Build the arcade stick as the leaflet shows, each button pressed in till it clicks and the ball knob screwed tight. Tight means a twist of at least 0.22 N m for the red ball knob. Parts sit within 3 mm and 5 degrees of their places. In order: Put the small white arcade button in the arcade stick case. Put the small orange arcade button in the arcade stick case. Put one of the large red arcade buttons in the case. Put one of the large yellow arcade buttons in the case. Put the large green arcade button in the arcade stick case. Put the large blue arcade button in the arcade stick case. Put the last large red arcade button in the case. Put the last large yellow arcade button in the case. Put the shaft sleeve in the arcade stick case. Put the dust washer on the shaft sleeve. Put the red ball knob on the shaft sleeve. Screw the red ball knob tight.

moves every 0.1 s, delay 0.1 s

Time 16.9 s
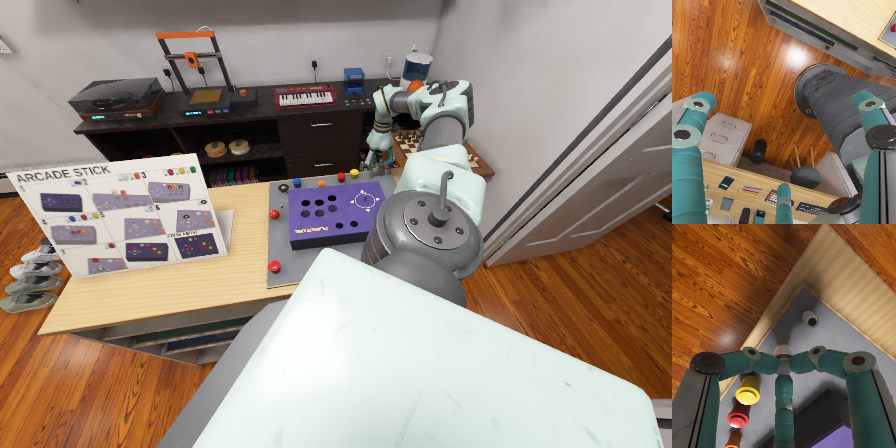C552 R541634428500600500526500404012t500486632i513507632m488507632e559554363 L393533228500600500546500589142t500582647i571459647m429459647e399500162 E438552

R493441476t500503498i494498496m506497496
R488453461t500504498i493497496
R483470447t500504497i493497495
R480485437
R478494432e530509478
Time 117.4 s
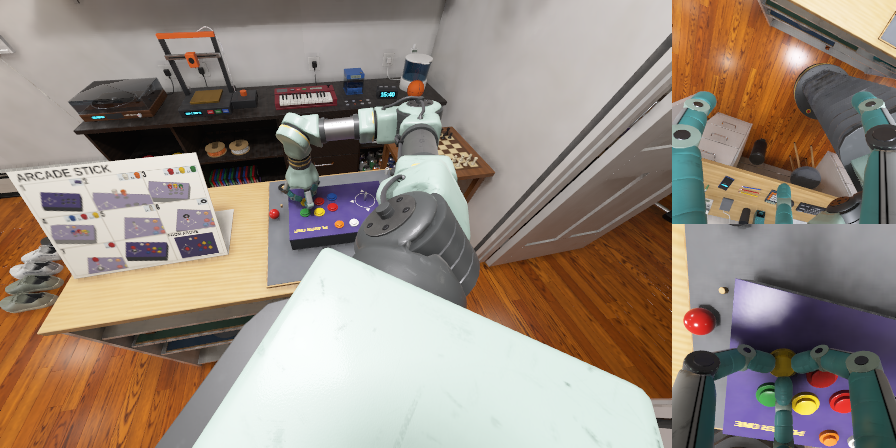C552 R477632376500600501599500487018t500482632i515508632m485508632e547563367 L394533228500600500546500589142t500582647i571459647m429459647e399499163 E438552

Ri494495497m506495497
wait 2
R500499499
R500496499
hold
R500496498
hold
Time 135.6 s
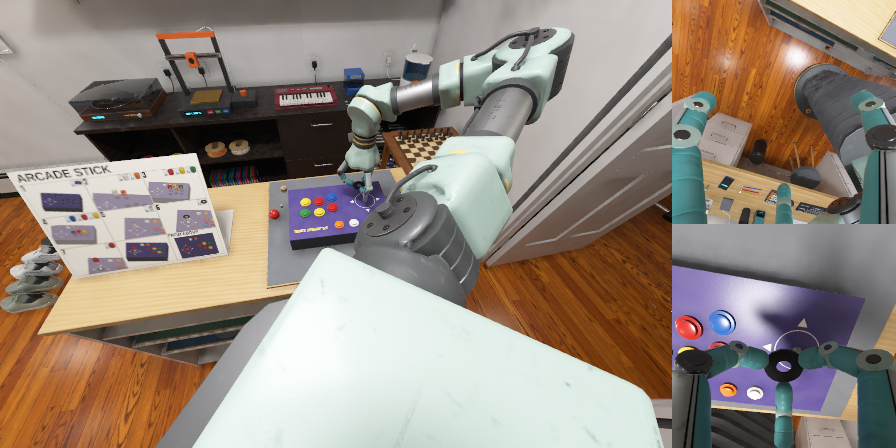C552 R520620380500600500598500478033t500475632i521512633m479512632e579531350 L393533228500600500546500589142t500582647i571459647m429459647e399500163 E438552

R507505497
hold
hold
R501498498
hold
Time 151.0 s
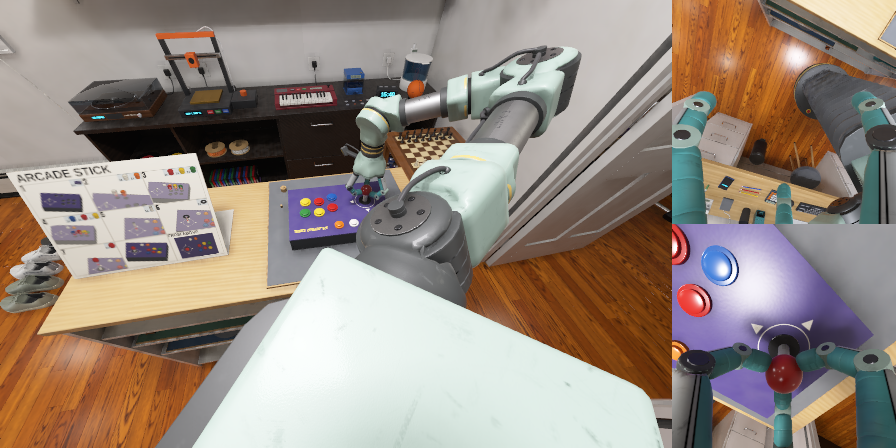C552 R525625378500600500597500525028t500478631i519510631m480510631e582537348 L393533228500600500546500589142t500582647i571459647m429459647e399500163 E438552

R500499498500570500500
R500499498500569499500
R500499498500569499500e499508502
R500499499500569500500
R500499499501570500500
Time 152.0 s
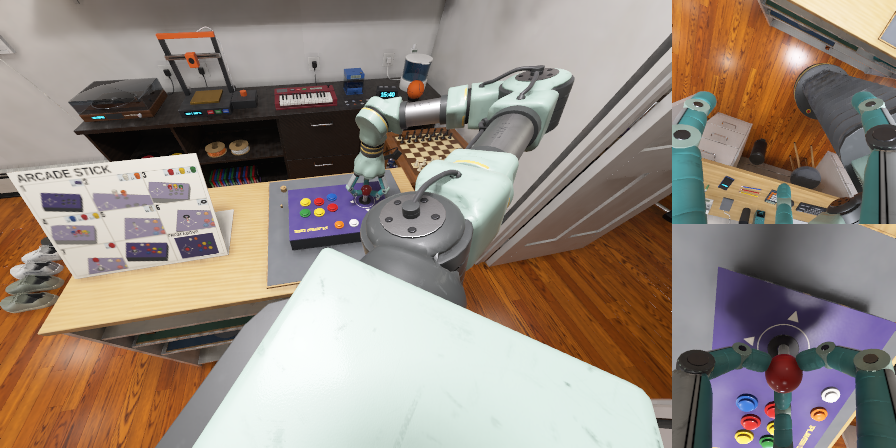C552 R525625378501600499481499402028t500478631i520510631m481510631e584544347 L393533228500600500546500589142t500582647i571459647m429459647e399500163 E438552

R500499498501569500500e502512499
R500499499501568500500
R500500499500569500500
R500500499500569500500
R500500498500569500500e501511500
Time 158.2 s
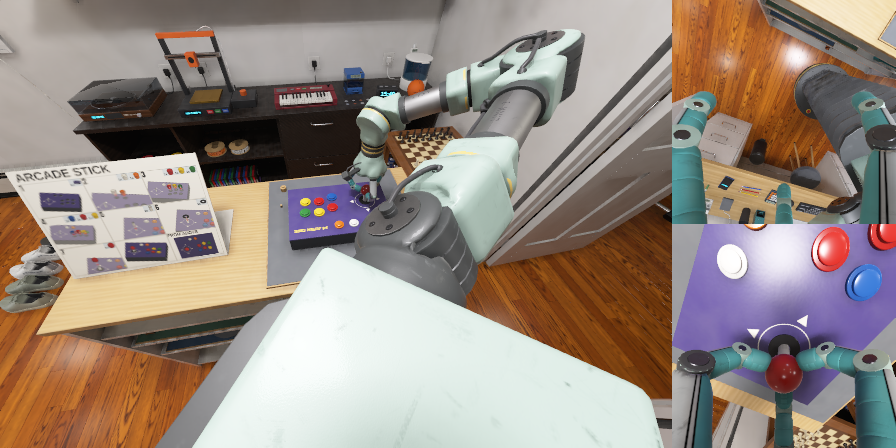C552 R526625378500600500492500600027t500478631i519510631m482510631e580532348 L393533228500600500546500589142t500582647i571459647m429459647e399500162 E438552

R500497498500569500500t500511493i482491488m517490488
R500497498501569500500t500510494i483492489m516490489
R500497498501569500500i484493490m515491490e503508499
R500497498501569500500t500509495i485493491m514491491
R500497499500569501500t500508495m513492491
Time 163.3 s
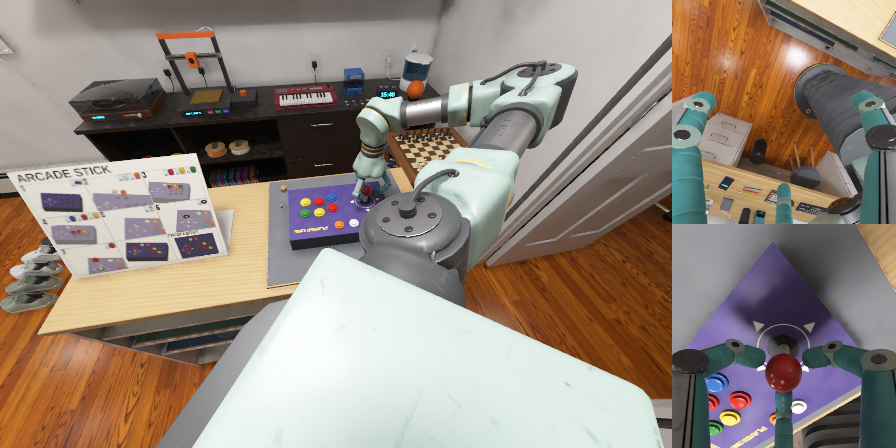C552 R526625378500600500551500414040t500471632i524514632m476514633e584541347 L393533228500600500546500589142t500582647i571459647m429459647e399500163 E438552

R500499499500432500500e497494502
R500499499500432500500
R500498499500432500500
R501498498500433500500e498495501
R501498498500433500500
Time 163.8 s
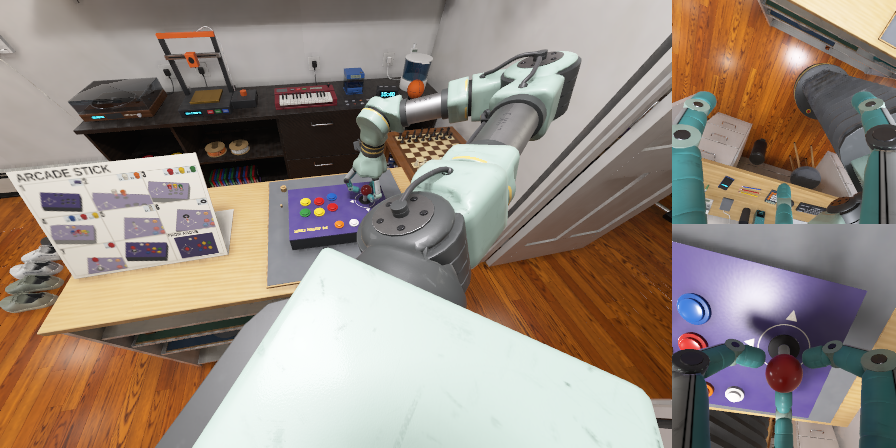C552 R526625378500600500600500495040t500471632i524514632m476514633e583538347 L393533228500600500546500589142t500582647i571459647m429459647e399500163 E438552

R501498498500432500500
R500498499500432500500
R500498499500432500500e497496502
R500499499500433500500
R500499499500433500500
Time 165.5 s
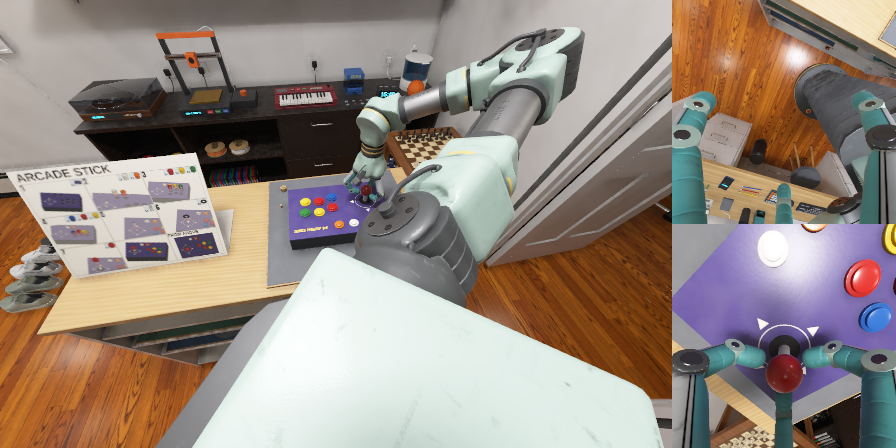C552 R526625378500600500448500585040t500471632i524514632m476514633e580532348 L393533228500600500546500589142t500582647i571459647m429459647e399500163 E438552

R500498499501501500500m504498500
R500498499501503500500t500503500i496498500m504498500
R500498499500510500500t500501499i496498498m505497498
R501498499500520500500t500508494i486492490m514492490
R500498499500537500500t500515489i478488482m521487482
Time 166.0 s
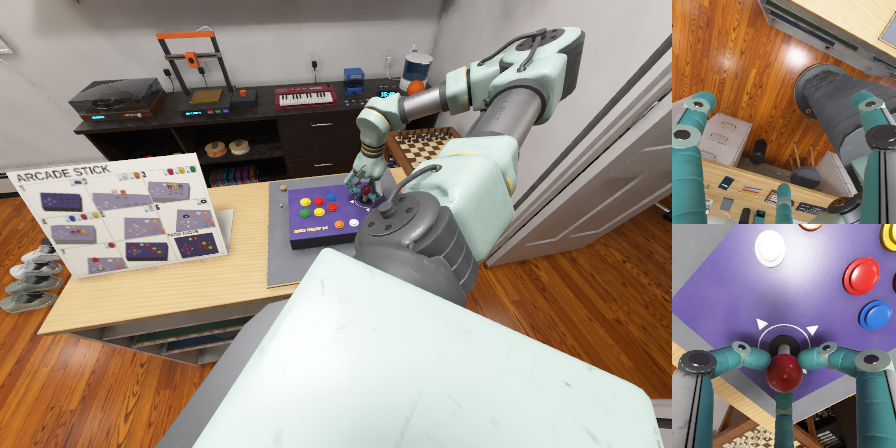C552 R526625378500600500451500587030t500477633i520511633m480512633e580532348 L393533228500600500546500589142t500582647i571459647m429459647e399500163 E438552

R500498499500553500500t500515490m521487483e501507501
R500497498501563501500t500512493i482491487m518489487
R501498498501567501500t500508496i487494492m512492494
R501498498500569501500e503508499
R501498498500569501500t500509494i485493490m512491492
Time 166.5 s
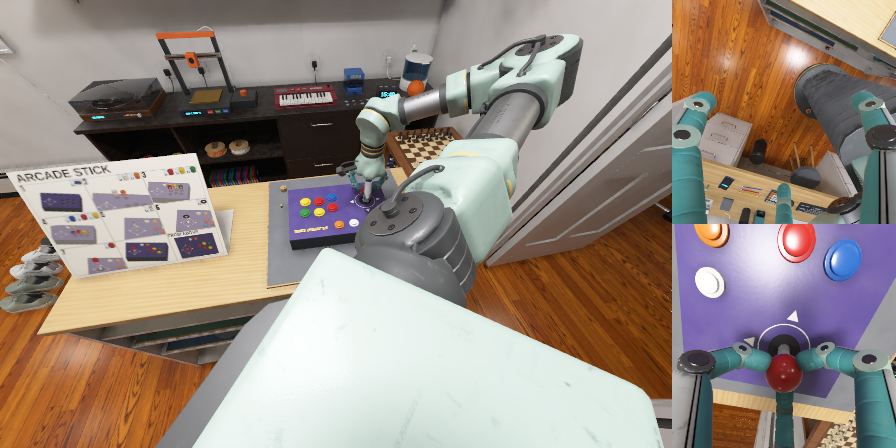C552 R526625378501600500521500598027t500478631i519510632m482511630e581534348 L393533228500600500546500589142t500582647i571459647m429459647e399500162 E438552

R500498499500569501500t500510494i485492489
R500498499500569500500t500509494e503510500
R500498498500569500500t500509495i486493491m511492494
R500498498501569500500t500508495i487493491m510492494
R501499498501569500500
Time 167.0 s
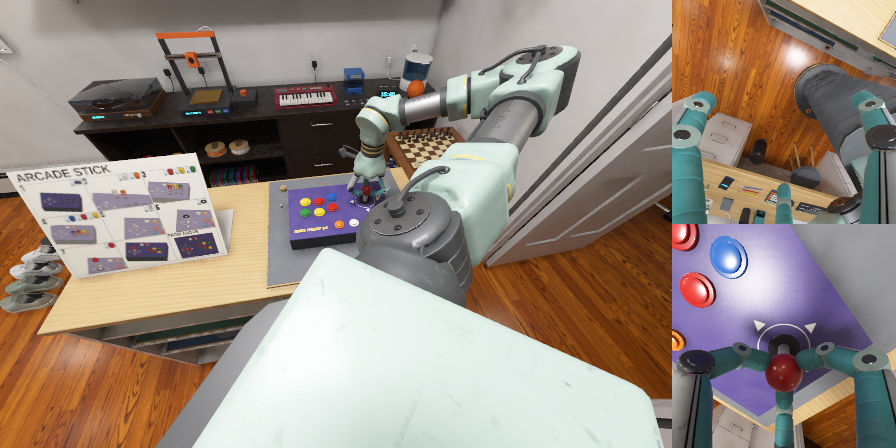C552 R526625378501600499590500544027t500478632i519510632m482511631e582537348 L393533228500600500546500589142t500582647i571459647m429459647e399500162 E438552

R501499498501569501500i488494491e502509499
R500498499501569501500i488494492m509493495
R500498499501569500500
R500498499501569500500
R500499499501569500500e503510499
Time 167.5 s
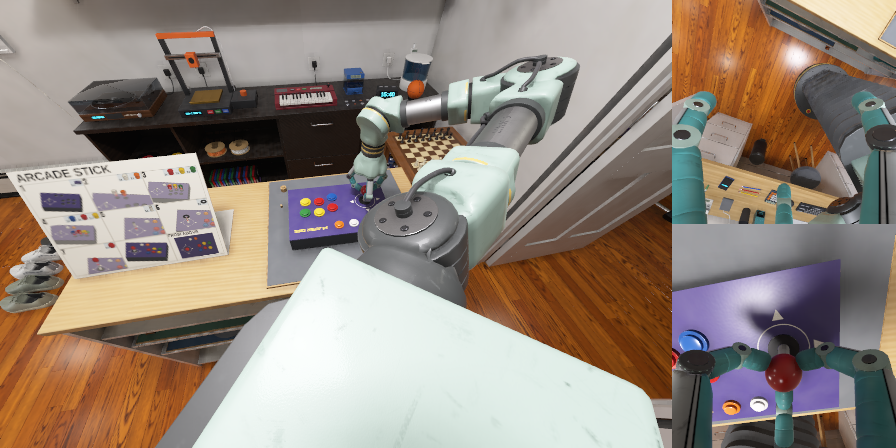C552 R526625378500600499580499440027t500478632i519510632m482511631e583540347 L393533228500600500546500589142t500582647i571459647m429459647e399500162 E438552

R500499499501569500500
R500499499500569500500
R501499499500569500500
R501499499500569500500i487493491m509492495e502509499
R501499499500569499500
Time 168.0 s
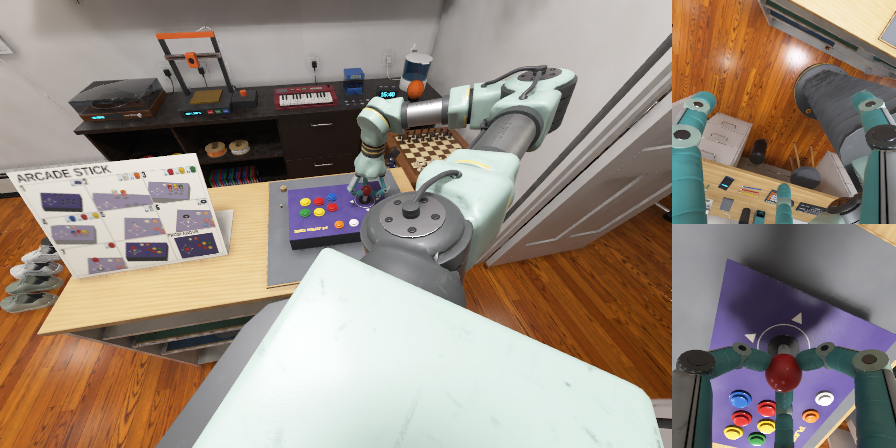C552 R525625378499600499492499400027t500478632i519510632m482511631e585543347 L393533228500600500546500589142t500582647i571459647m429459647e399500163 E438552

R501499499500569499500
R501499499500569499500e500509501
R501499499500569499500
R501499499500569500500
R501499499500569500500e500512501
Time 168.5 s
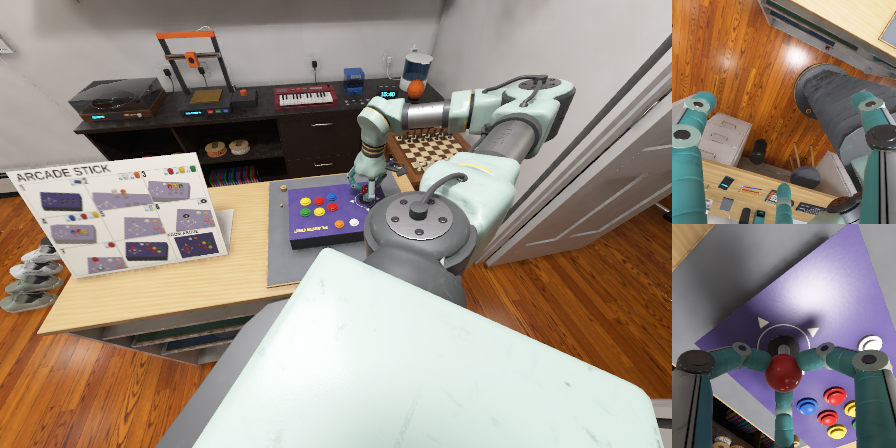C552 R526625378499600500412499453027t500478632i519510632m482511631e586547346 L393533228500600500546500589142t500582647i571459647m429459647e399499163 E438552

R501499499500569500500
R501499499499566500500i488493491m508492496
R501499499499547500500
R501499499499526500500
hold
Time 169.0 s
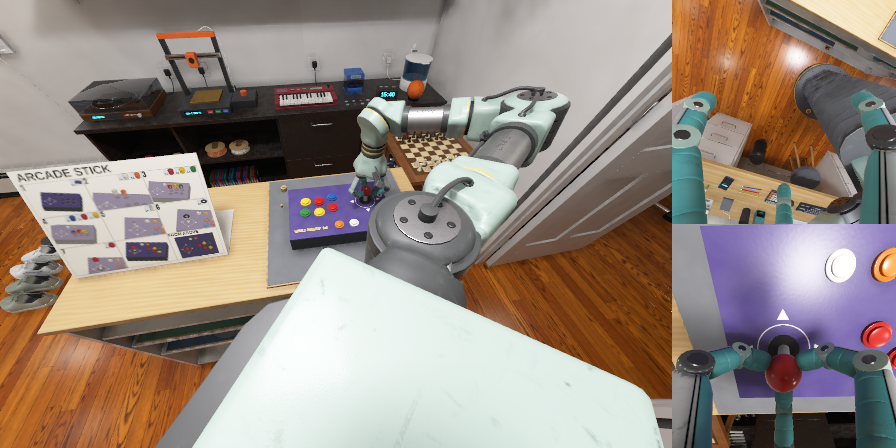C552 R526625378500600501410499543027t500478632i519510632m482510631e587551345 L393533228500600500546500589142t500582647i571459647m429459647e399500163 E438552

hold
hold
hold
R501499498500498500500t500504498i494496496m504496498
R501499498500497500500t500499500i499500500m501500500
R501499498499495500500t500499500i501501500m499501500
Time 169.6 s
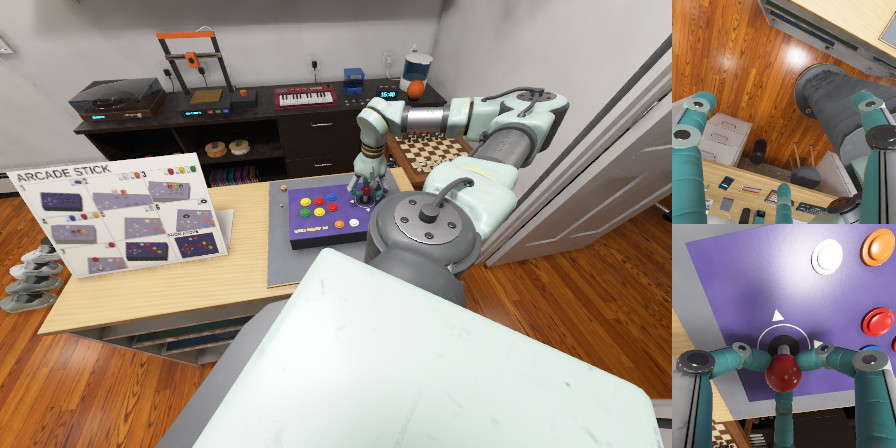C552 R526625378500600501414500551027t500477632i519510632m482510631e587551345 L393533228500600500546500589142t500582647i571459647m429459647e399500163 E438552

R501499499499492500500t500497500i502501500m498501500
R501499499499483500500t500496500i503501500m496502501
R500499499500472500500i503501500m496502501e498498502
R500498499500457500500
R500498498500445500500t500499500i502501500
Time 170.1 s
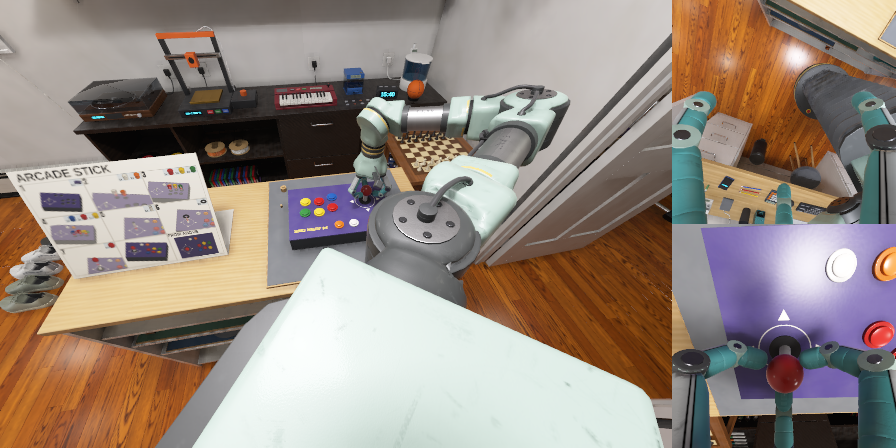C552 R526625378500600500406500535035t500473632i522513632m478512631e586550345 L393533228500600500546500589142t500582647i571459647m429459647e399500163 E438552

R500498498500437500500m499501501e498491502
R500498499500434500500i501501500m498501501
R500498499500432500500t500499501
R501499499500432500500e496493503
R501499499500432500500
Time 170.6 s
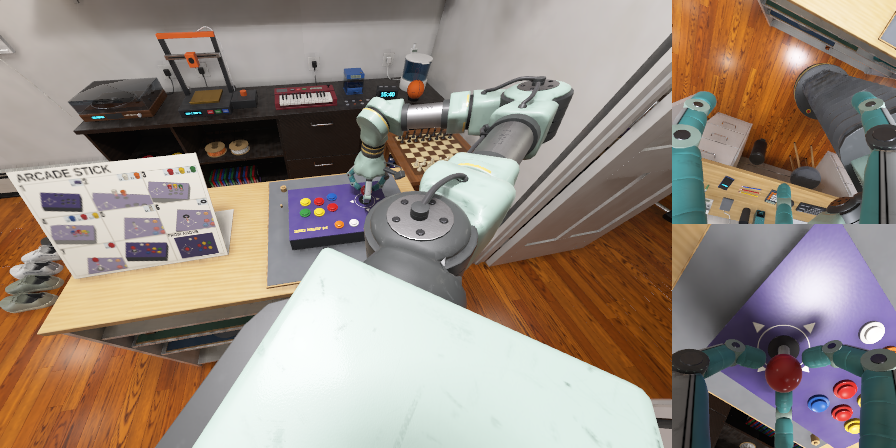C552 R526625378500600500413500450040t500472632i524514633m476514632e585546346 L393533228500600500546500589142t500582647i571459647m429459647e399500163 E438552

R500498499500433500500
R500498499500433500500e498495502
R500498499500433500500
R500498498500432500500
R501499498500432500500
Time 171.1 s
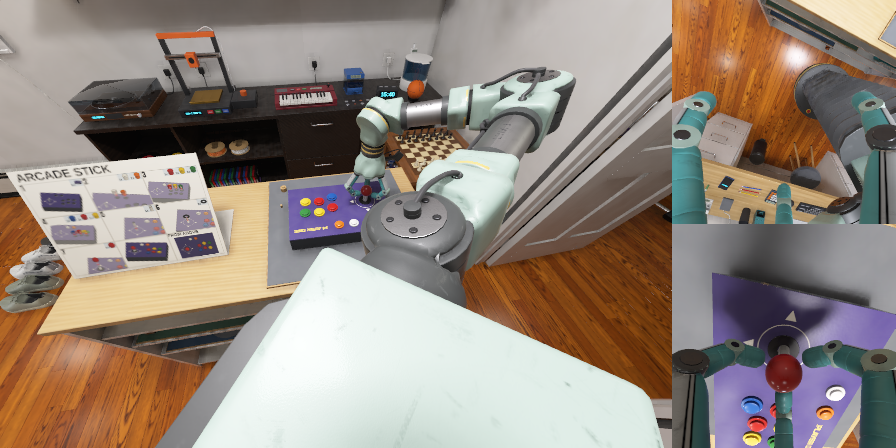C552 R526625378500600499494499400040t500471633i524514633m476514632e585544347 L393533228500600500546500589142t500582647i571459647m429459647e399500163 E438552

R501499498500432500500
R501498499500432500500e497494502
R500498499500433500500
R500498499500433501500
R500499499500433501500
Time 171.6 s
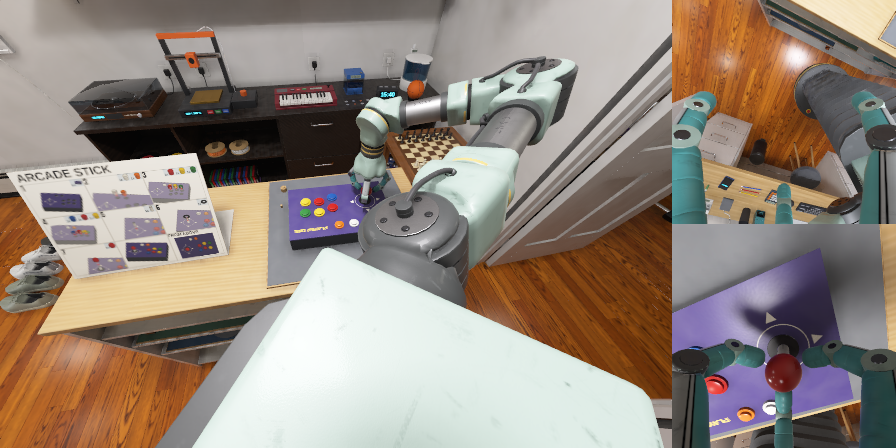C552 R526625378501600499580499440040t500471633i524514633m476514632e583540347 L393533228500600500546500589142t500582647i571459647m429459647e399500163 E438552

R501499499500432500500e498493501
R501498499501432500500
R501498498500432500500
R500498499500433500500e497495502
R500498499500433500500
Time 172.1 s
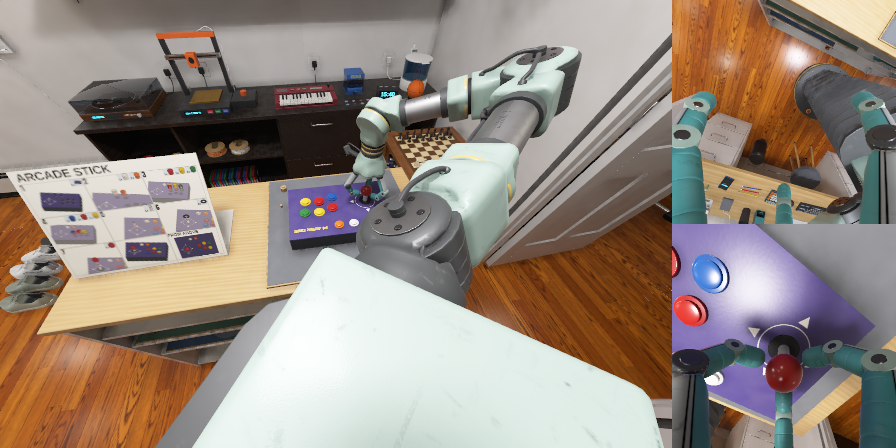C552 R526625378500600500594500533040t500471633i524514633m476514632e582536348 L393533228500600500546500589142t500582647i571459647m429459647e399500163 E438552

R500499499500433500500
R501499499500432500500e496495502
R501499498500432500500
R500498499500432500500
R500498498500432500500e496495502
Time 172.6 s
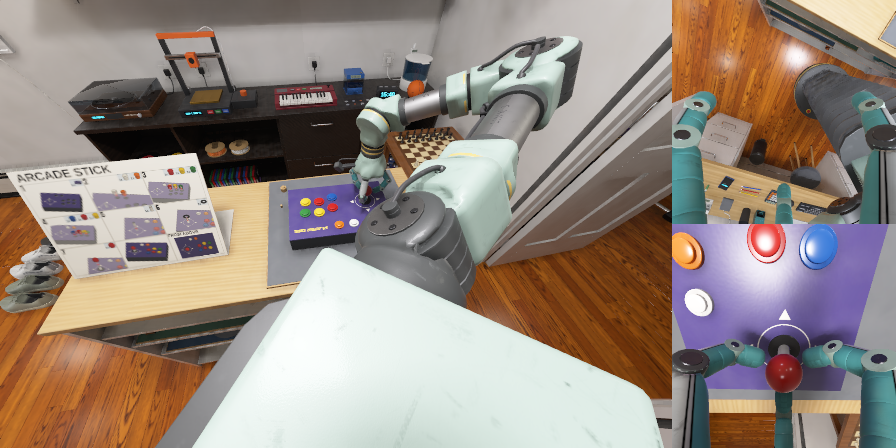C552 R526625378500600500525500597040t500471633i524514633m476514632e581534348 L393533228500600500546500589142t500582647i571459647m429459647e399500163 E438552

R500498499500436500500
R501499499500454500500
hold
hold
R500498498
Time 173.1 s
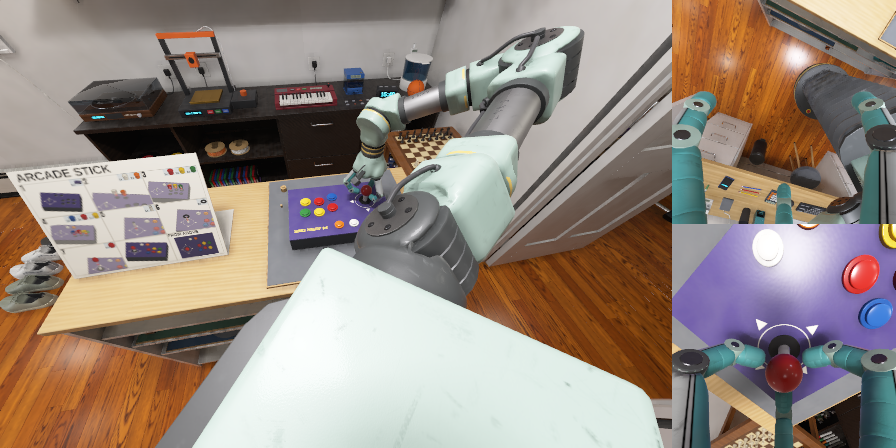C552 R526625378500600500451500587040t500471633i524514633m476514632e580532349 L393533228500600500546500589142t500582647i571459647m429459647e399500163 E438552

hold
hold
Rt500506500i496498500m504498500
hold
Rt500505500i496498500m504498500
R500498499501503500500t500503500i496498500m504498500
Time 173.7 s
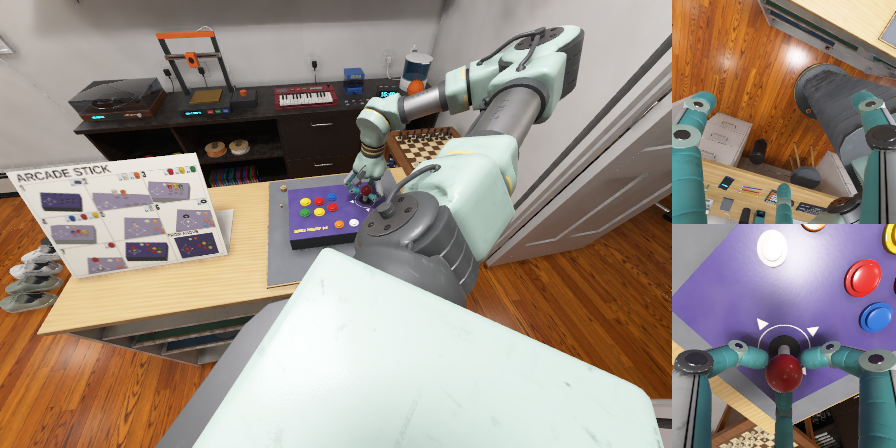C552 R526625378500600500448500585036t500474633i523513633m477513632e580532349 L393533228500600500546500589142t500582647i571459647m429459647e399500163 E438552

R500498499501510500500t500501499i496498498m504498498
R500498499500520500500t500506495i489494493m511494493
R501498499500537500500t500511492i483491488m517490488e502506500
R501498498500553501500i484492489m515490489
R501497498501564500500t500508495i486493491m513491491
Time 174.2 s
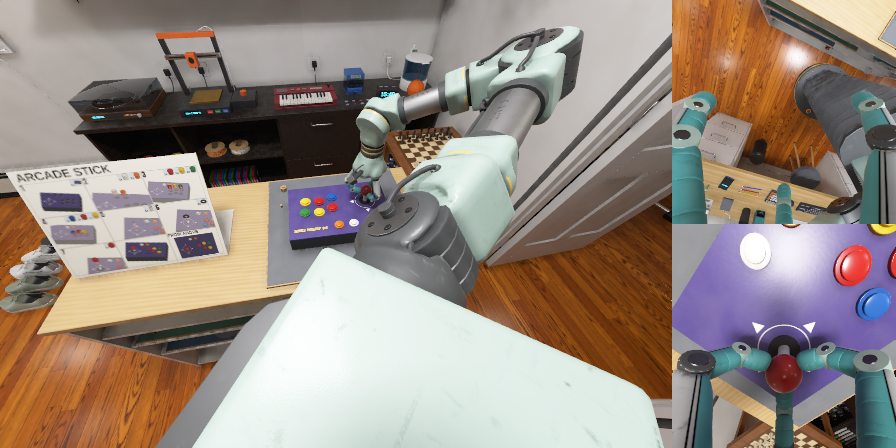C552 R526625378500600500466500594028t500478631i519511632m481512632e580532348 L393533228500600500546500589142t500582647i571459647m429459647e399500163 E438552

R501497498501568500500t500507496i488494492m512492492e504508499
R500498498500569500500t500508496i486493491m513491491
R500498498500569501500t500509495i485493490m514490490
R501498498500569500500t500510495i484492489m515490489
R501498498501569500500t500509495i485492490m514490490e502508500
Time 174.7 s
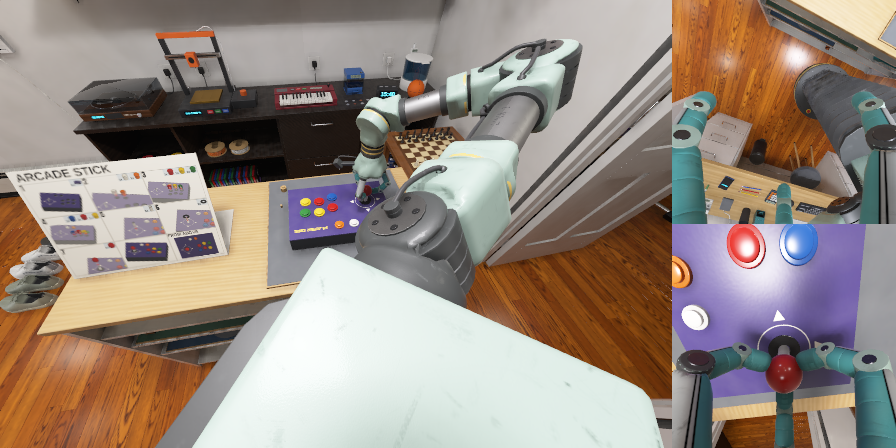C552 R526625378500600500549500587028t500478631i519510632m481512632e582535348 L393533228500600500546500589142t500582647i571459647m429459647e399500162 E438552

R501498498501569500500i485493490
R501498498501569500500t500508496i486493491m513490491
R501498498500569500500e502509500
R500498498500569500500
R500498498500569500500i486494491m512491491
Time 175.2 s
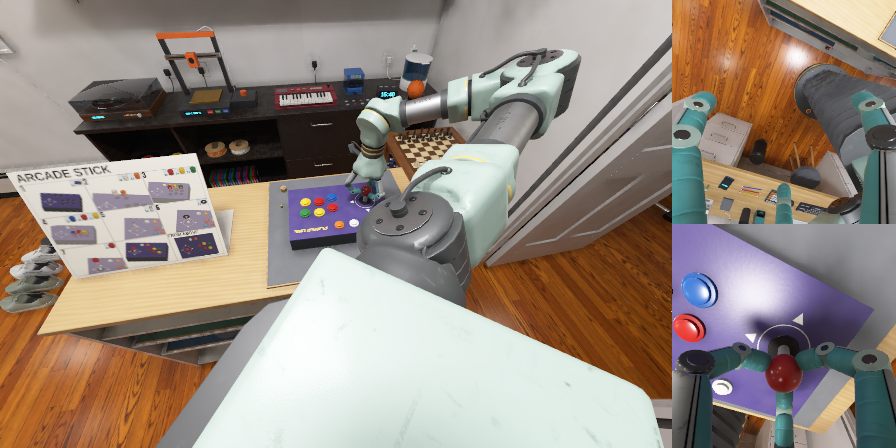C552 R526625378500600500600500495028t500478631i519510632m481511632e583538347 L393533228500600500546500589142t500582647i571459647m429459647e399500162 E438552

R500498498500569500500
R500498498500569500500e501508500
R500498498500569500500
R500498498500569500500e503511499
R500498498500569500500
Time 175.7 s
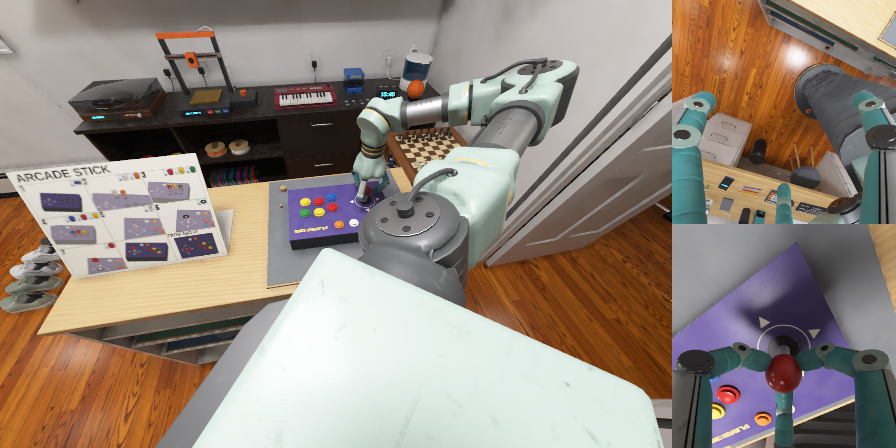C552 R525625378500600500550500413028t500478631i519510632m481511632e584541347 L393533228500600500546500589142t500582647i571459647m429459647e399500162 E438552

R500498498499569500500
R500498498499569500500
R500498498499569500500e501510500
R500498499500569500500
R500498499500569500500
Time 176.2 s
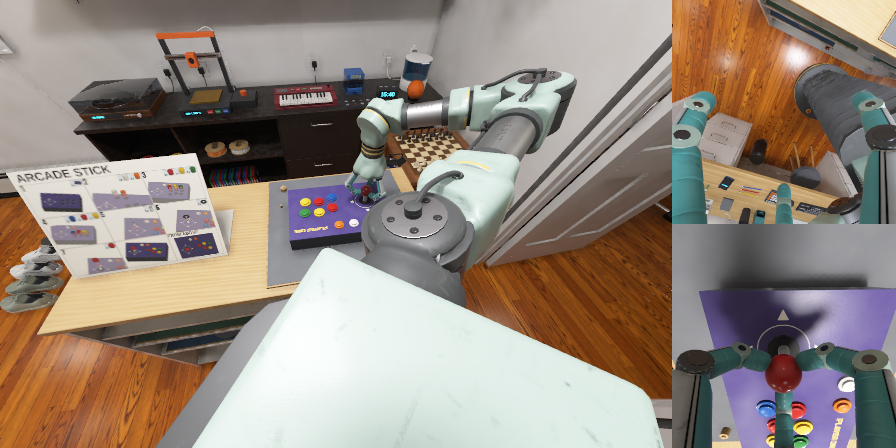C552 R525625378499600500453499412028t500477631i519510632m481511632e585544346 L393533228500600500546500589142t500582647i571459647m429459647e399500162 E438552

R501498499500569500500m513490490e501510500
R501498499500569500500
R501498499500569501500
R501498498500569501500e502511499
R501498498500565501500
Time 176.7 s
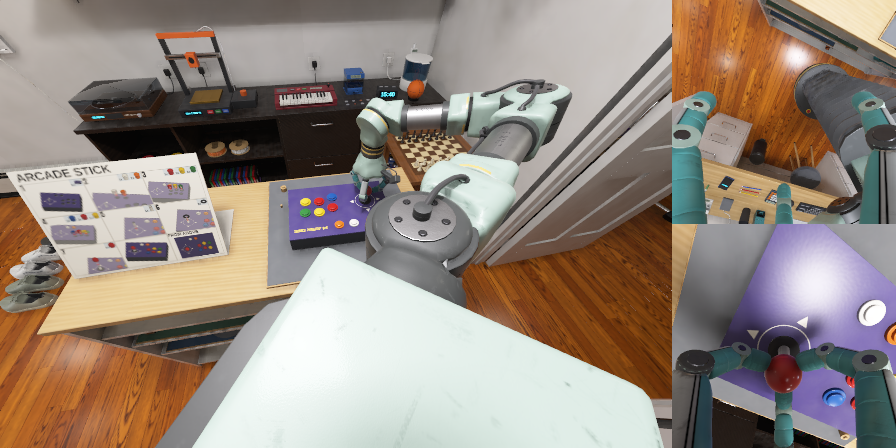C552 R526625378500600500400500492028t500478631i519510632m481511632e586548346 L393533228500600500546500589142t500582647i571459647m429459647e399500163 E438552

R501498498500547500500
hold
hold
hold
hold
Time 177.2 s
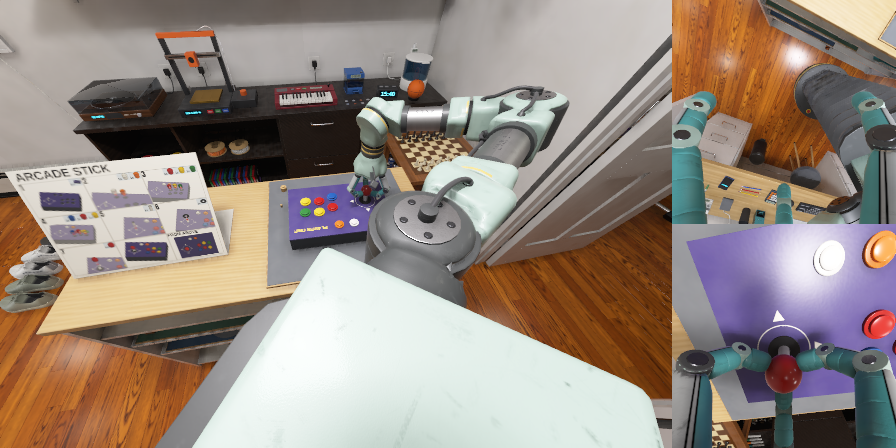C552 R526625378500600500414500550028t500478631i519511632m481511632e586550345 L393532228500600500546500589142t500582647i571459647m429459647e400499162 E438552

R501498499500500501500
hold
hold
hold
R501498498501499500500t500504498i493496495m507494495
R501498498501498500500t500500501i499500500m501500500
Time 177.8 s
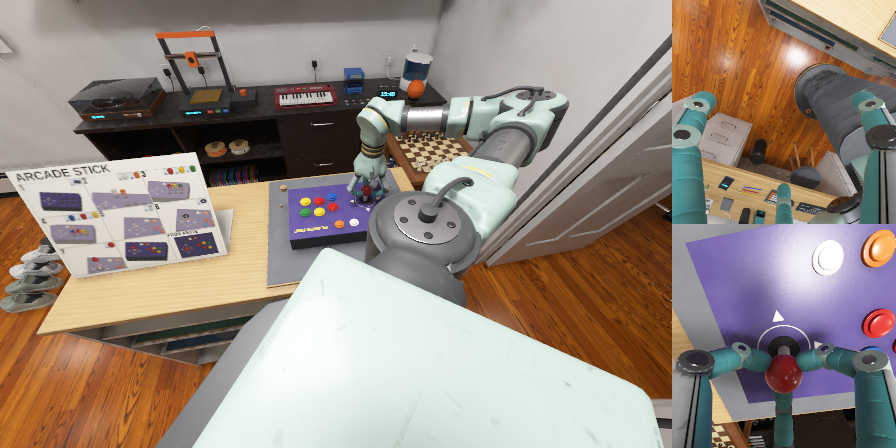C552 R526625378500600500414500551028t500478631i519511632m481511632e587551345 L393532228500600500546500589142t500582647i571459647m429459647e400499163 E438552

R501498498501495500500t500498500i501501500m499501500
R501498499500492501500t500497500i502501500m498501500
R501499499500483501500t500496500i503501500m497501500
R500499499500472500500t500497500
R500498499500456500500i502501500e497496503
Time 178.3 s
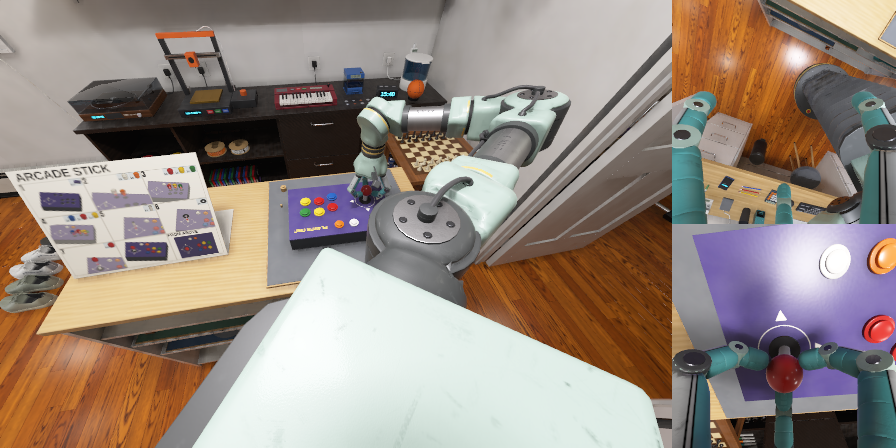C552 R526625378500600500409500542034t500474631i521512632m478512632e587550345 L393532228500600500546500589142t500582647i571459647m429459647e399499163 E438552

R499498499500443500500i502501500m499501500
R500498499500435500500m499501500
R500499499500431500500t500499501i501501500e497493503
R501499498500430500500
R500498499500430500500
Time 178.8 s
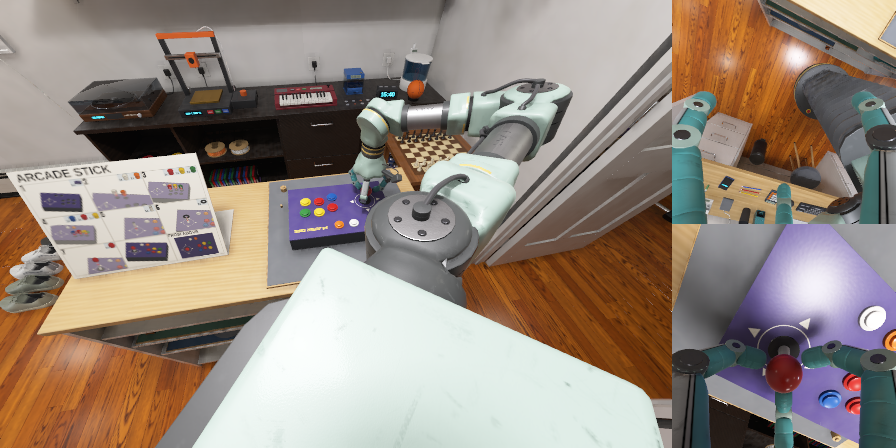C552 R526625378500600500406500466039t500472632i524514632m476514632e586547346 L393533228500600500546500589142t500582647i571459647m429459647e399500163 E438552

R501498499501430500500
R500498498500430500500e496492503
R500498498500430500500
R500498499500430500500
R501499499500429500500e496493503
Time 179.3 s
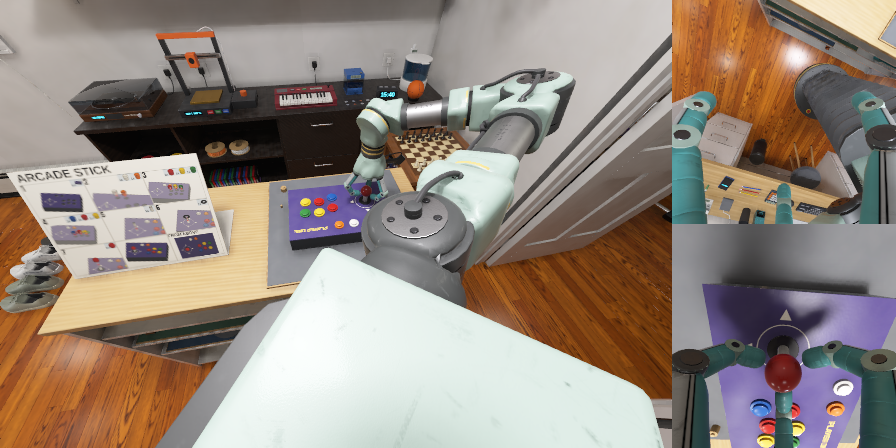C552 R525625378500600499480499402040t500472632i524514632m476514633e585544347 L393533228500600500546500589142t500582647i571459647m429459647e399500163 E438552

R501498499500429500500
R500498499500429500500
R500498499501430500500e498494501
R500499498500430500500
R501499499500430500500
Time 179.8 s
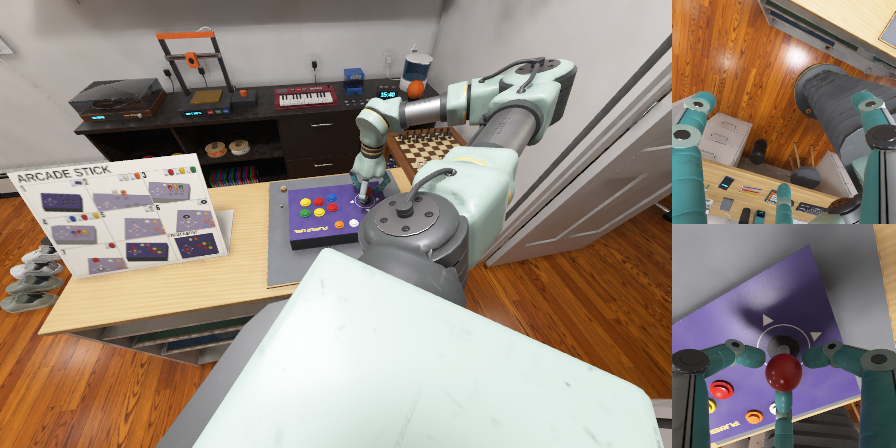C552 R525625378501600499574499433040t500472632i524514632m476514633e583540348 L393533228500600500546500589142t500582647i571459647m429459647e399500163 E438552

R501498499500430500500
R501498499500430500500e497494502
R500498498500430500500
R500499498500430500500
R500499498500429500500
